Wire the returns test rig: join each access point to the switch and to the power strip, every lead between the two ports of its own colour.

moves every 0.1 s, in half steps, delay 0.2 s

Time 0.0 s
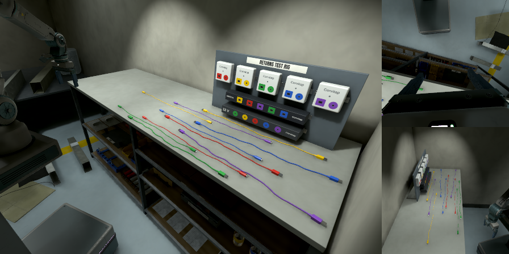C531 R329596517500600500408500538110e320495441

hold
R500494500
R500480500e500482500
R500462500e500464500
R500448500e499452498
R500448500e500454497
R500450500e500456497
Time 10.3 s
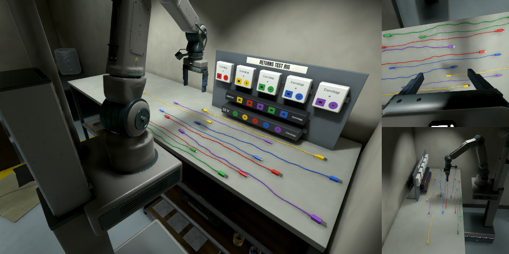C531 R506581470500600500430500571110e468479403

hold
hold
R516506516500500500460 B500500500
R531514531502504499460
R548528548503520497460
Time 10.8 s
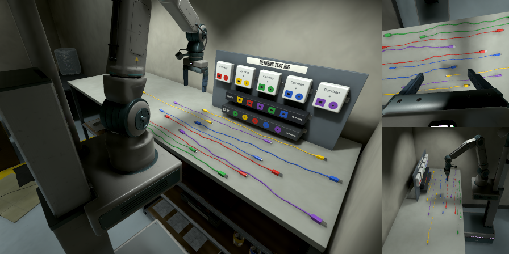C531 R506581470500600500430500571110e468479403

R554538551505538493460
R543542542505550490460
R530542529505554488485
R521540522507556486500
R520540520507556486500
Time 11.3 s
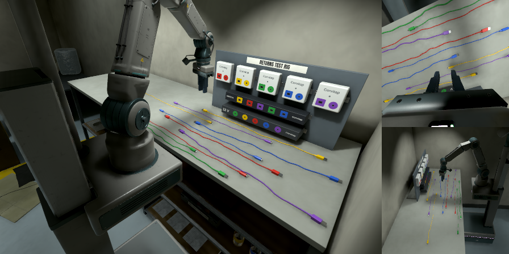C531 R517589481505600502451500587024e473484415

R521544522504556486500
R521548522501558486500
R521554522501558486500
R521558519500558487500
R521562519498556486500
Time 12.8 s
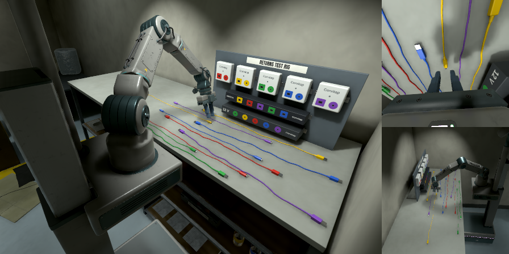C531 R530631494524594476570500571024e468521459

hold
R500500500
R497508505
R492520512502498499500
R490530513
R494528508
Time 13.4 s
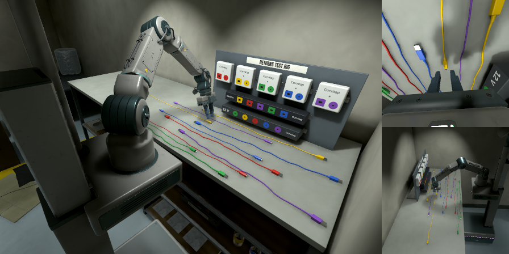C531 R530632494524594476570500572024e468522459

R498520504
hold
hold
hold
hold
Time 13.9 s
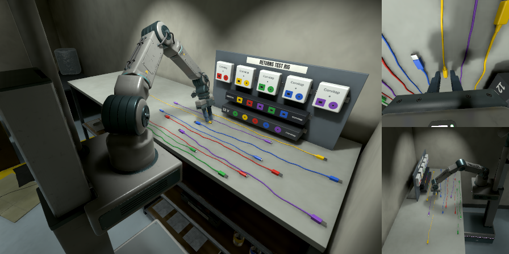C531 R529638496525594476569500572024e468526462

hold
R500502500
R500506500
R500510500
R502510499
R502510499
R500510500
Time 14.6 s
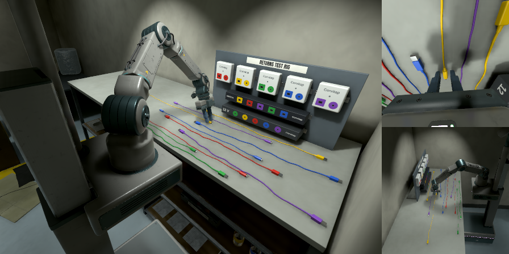C531 R529639496525594477569500572024e468527462

R500510500
R500510500
R500500500
hold
hold
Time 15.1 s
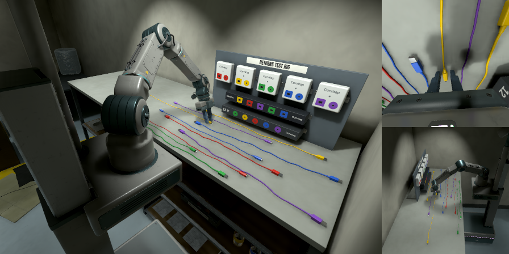C531 R529640496525594477569500572024e468528462

hold
hold
hold
R500500500500500500476
hold
hold
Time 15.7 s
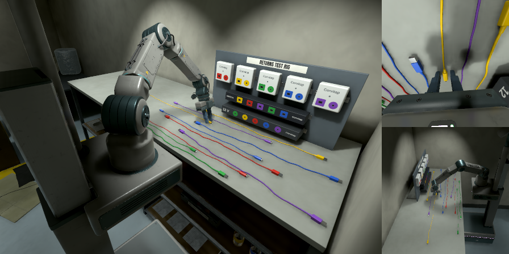C531 R529640496525594477569500572024e468528462

hold
R502490499500498500500
R505472496500492500500
R514458491500482500500
R528458484500464500500
R540468476498450501500
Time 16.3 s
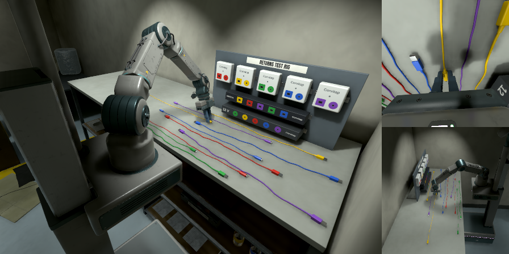C531 R529638496525594477568500574012e468526461

R545476475498444501500
R543480477500442500500
R543482477500442500500
R543484477500442500500
R545488475500444500500
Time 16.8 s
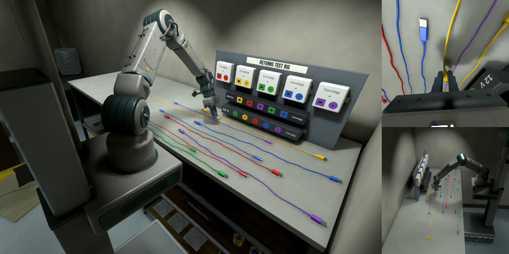C531 R538630491532594489534500594012e473515454

R545490475501444502500
R545490475500444503500
R545490475500442500500
R543492477500442500500
R540492476500442500500
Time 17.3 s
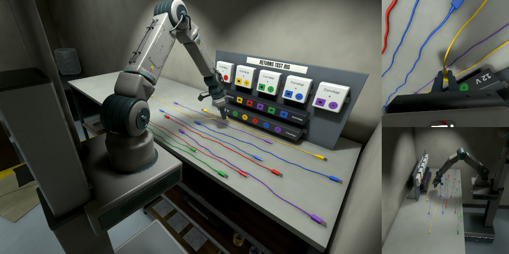C531 R549627486533594505485500599012e486507442

R545492475500444503500
R546496480501446502500
R550506491500450500500
R546518505500462500500
R537524516500480500500
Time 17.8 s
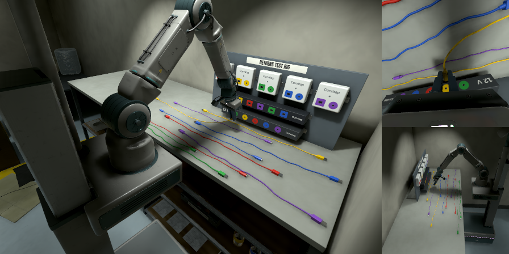C531 R560625480527594521440500580012e506504425

R521520516
R508510509500498500500
hold
hold
R500500500
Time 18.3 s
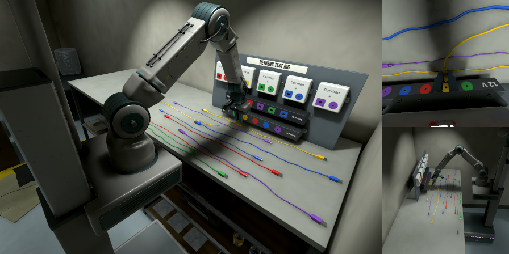C531 R568629482523594525427500568012e517511420

hold
R508498506
R517494511
R521494516
R519496516500502497500
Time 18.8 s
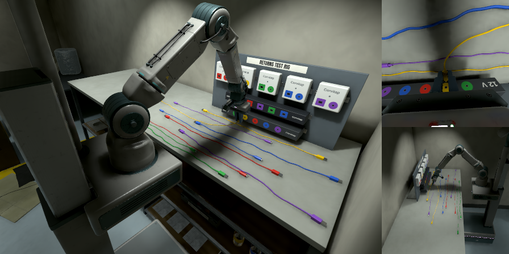C531 R568629483523594525427500568012e517511420

R513500515
R512500514
R512500511
R512500511
R509500511
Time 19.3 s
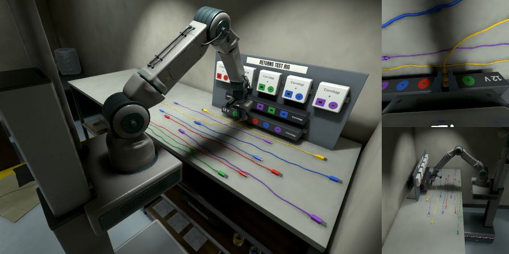C531 R573628487524594525427501569012e518514422

hold
hold
R512500511
R514500514
R518500519
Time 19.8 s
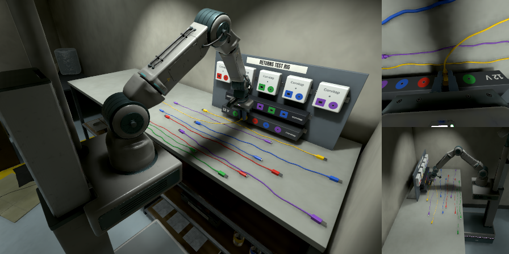C531 R573628487524594524427501569012e519515423

R520500520
R517500517
hold
hold
R509500511
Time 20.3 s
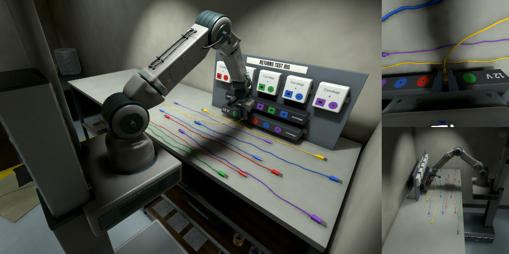C531 R574628488523595523427501569012e520516423

R505500506
R501500502
R499500498
hold
hold
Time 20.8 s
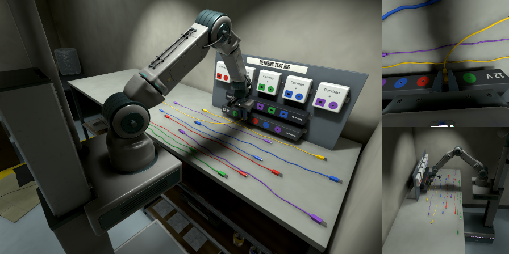C531 R574628488524594524427501569012e519515423

hold
hold
hold
R497498497
hold
hold
R499498498
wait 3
R500500500
hold
hold
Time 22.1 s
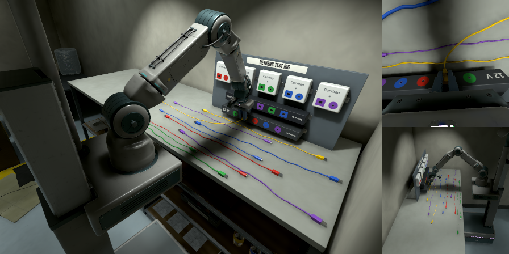C531 R574628488524594525427501569012e519515423

hold
R500500500500500500512
hold
hold
R496488493500502500500
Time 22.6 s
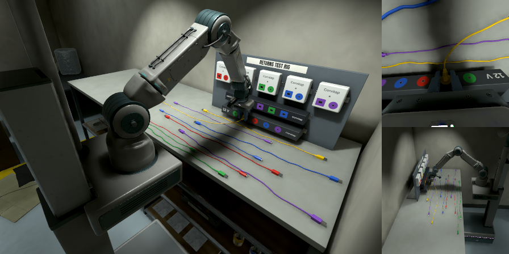C531 R574628488524594525427501569024e519515423

R491468486500504500500
R498458473500518500500
R510466460500538500500
R524480454500552500500
R529490454500556500500
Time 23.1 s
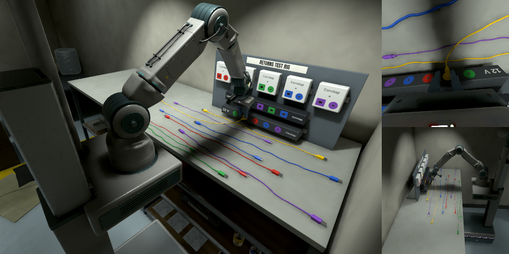C531 R574623484526594523433500574024e516511421

R531496453500556500500
R532500452500556500500
R532504454499556498500
R532508454499556498500
R531510456500556500500
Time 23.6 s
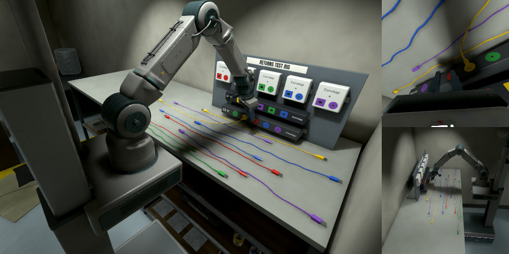C531 R581621473533594509475500597024e509509427

R531510453500556500500
R532512452500556500500
R532512454500556500500
R532512454500556500500
R531512453499556498500
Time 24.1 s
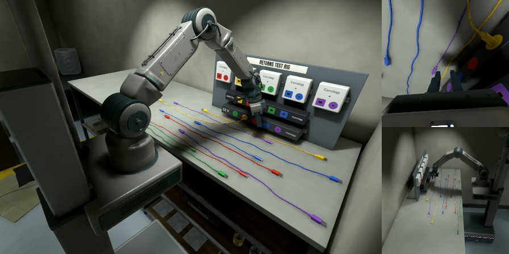C531 R589624462533594492524500597024e508514434

R529514454499554498500
R526520460500550500500
R521526469500538500500
R511532483500520500500
R503526495500508500500
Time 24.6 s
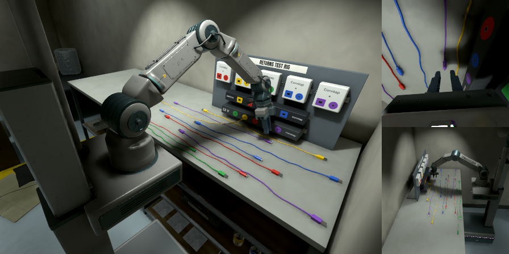C531 R597628451526594478565500576024e513523438

R502514499
hold
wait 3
R500502500
R500516500500498500500
R498530501500496500500
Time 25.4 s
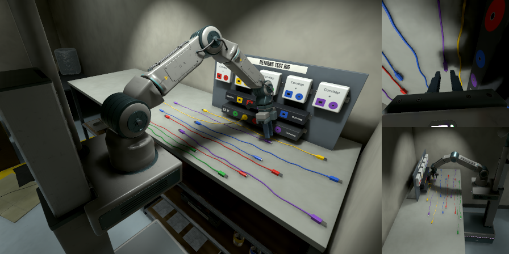C531 R598632449525594476569500572024e515528439

R498536501500496500500
R500530503
R500522503502498499500
R501516502
R500508500
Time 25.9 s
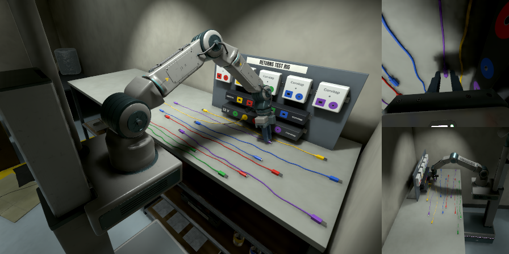C531 R598638450525594477568500574024e516531440

hold
hold
R500502500500500500477
hold
hold
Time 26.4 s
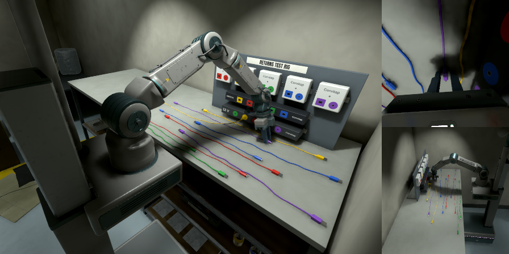C531 R598640450526594477567499574023e517532440

hold
R500492500500498500500
R500472500500494500500
R502458499500480500500
R502456496500464500500
R502464493498450501500
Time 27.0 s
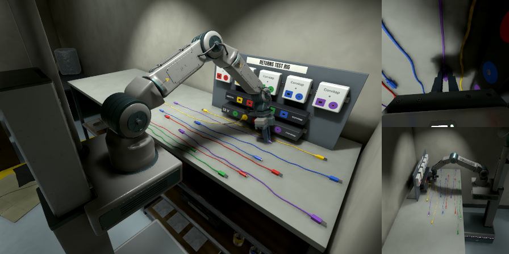C531 R598638450526594478566500575012e516530440

R500472494498444501500
R500478494500444500500
R500480494501444502500
R500484494501444502500
R500486494501444502500
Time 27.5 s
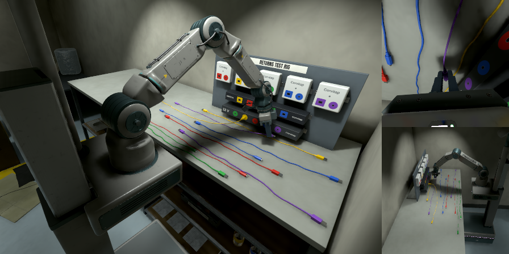C531 R598630449533594489531500595012e516519431

R499490496500444500500
R500490494500444500500
R500492494500444500500
R502490493501444502500
R500492494500444503500
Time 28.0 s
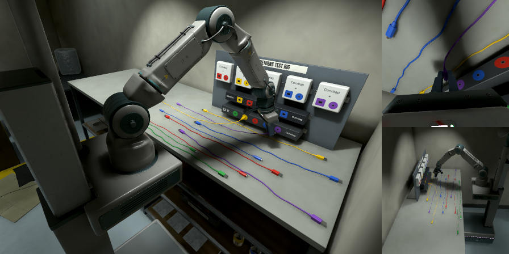C531 R598627448534594506483500599012e521512416

R500492494498444501500e534504416
R506498500500446500500e535516426
R513508510500452500500
R520518517501464502500
R521524522
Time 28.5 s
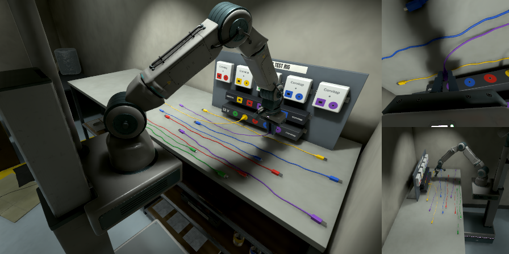C531 R599624446527594520439501579012e528512396

R516520516
R506510510
hold
hold
hold
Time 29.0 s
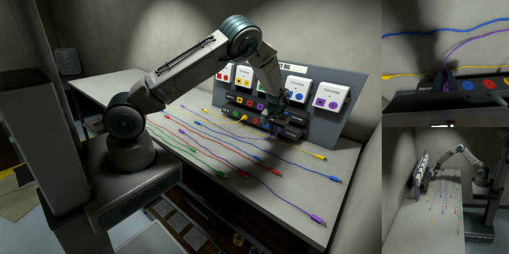C531 R603629450523594525427500569012e534519394

R509498508500498497500
R517498517
R520498520
R517500517
R514500514
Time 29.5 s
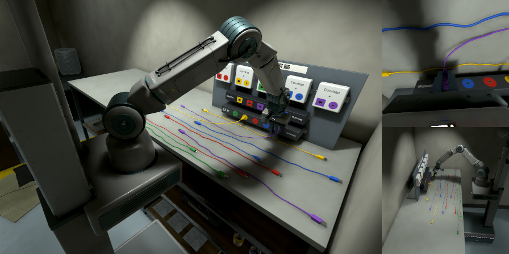C531 R605628452524594525427501568012e535520395

R513500512
R510500512
R509500511
R513500512
R514500514
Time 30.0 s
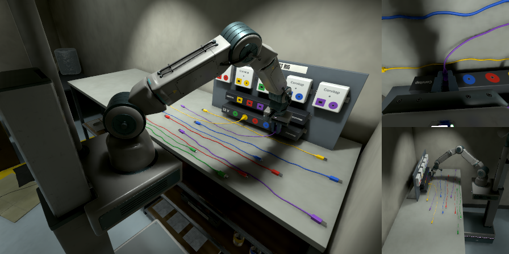C531 R607628455524594525427501568012e536523397

R517500517
R518500519
R516500516
hold
hold
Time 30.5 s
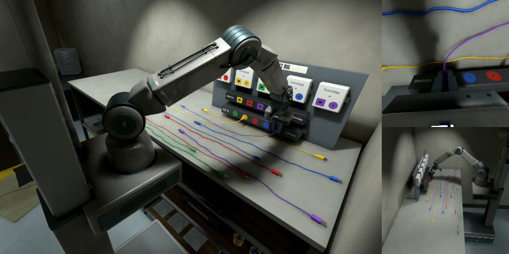C531 R609628457523594524427500568012e537525398

R509500511
R504500505
R501500502
R499500498
R499500498
R499498498
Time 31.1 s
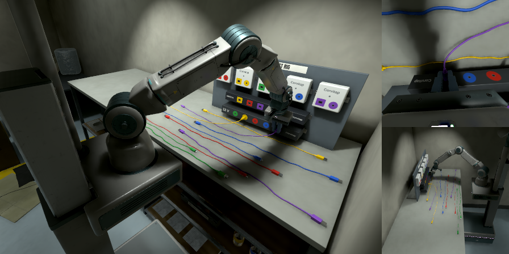C531 R609628457524594524427501568012e537525398

hold
hold
R497498500500498500512
hold
hold
hold
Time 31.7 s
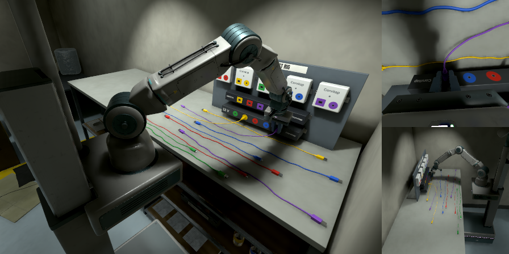C531 R608628457524594525427501568024e536524398

R497492497500502500500
R491474489500504500500
R481464477500516500500
R468470462500534500500
R458484454500550500500
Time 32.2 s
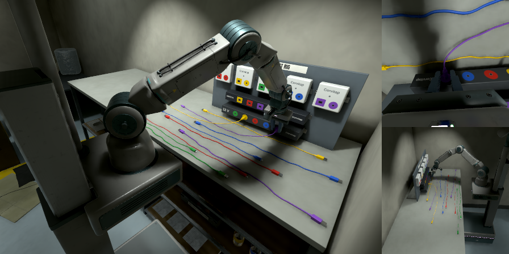C531 R607625455524594525428501569024e535522397

R457494452500556500500
R460500453500556500500
R463502453500556500500
R463504453500556500500
R463506453500556500500
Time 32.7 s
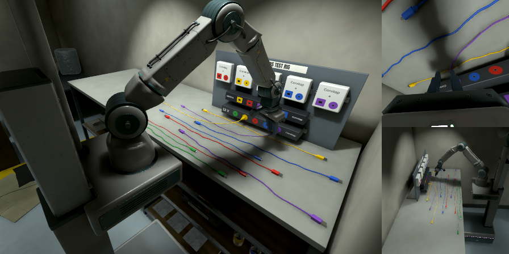C531 R598622444533594513463500593024e524509403

R461508451498556501500
R463508453500556500500
R461508454500556500500
R461508454500556500500e470498541
R461508454498556501500e474500538
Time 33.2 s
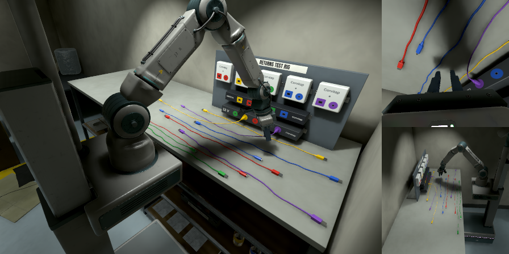C531 R589624432535594497511499599024e513504415

R460510453498556501500e477504535
R461514454500554500500e480508532
R467518457499550498500e486512530
R474522467499538498500e497516524
R485530482500522500500e507520520
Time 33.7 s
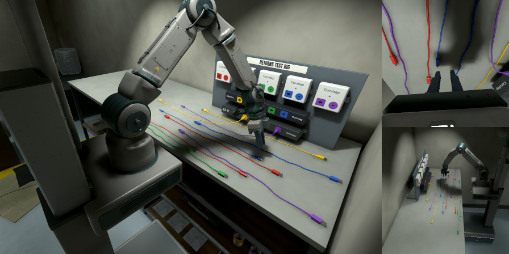C531 R579627420529594481556499583024e506504424

R494528492500510500500e510518512
Re508510506
hold
hold
hold
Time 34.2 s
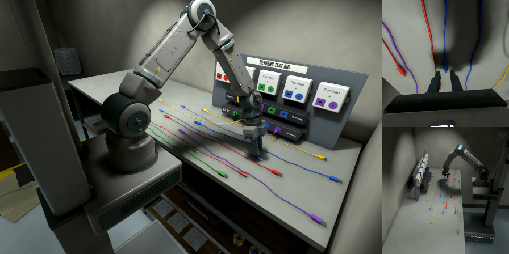C531 R576632417526594477567500574024e507508428

hold
hold
R500500500
R501500502
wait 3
R500516500
R500532500500502503500
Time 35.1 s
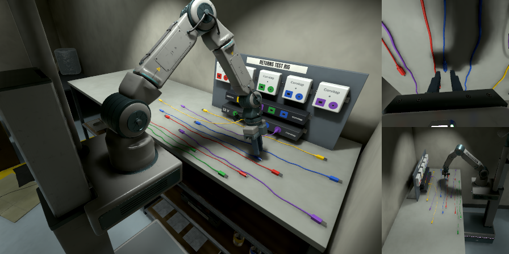C531 R576632417526594477567500574024e507508429

R498538501500504503500
R500530500
R498522501
R499516498
R500510500
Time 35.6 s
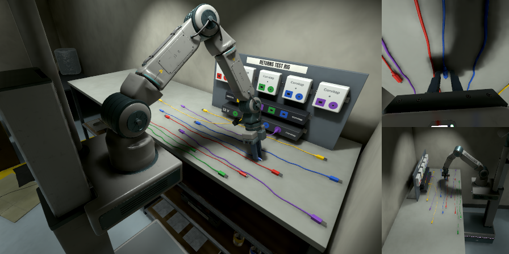C531 R576639417525594476568500573024e510512430

hold
hold
R500502500500500500476
hold
hold
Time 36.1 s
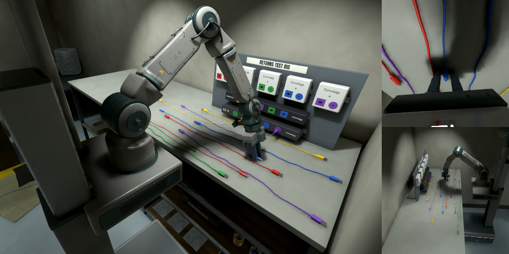C531 R576640417525594476568500573023e511514431

hold
R500490500
R500468503500496500500
R504442515500482500500
R509426532500462500500
R515422545500448500500
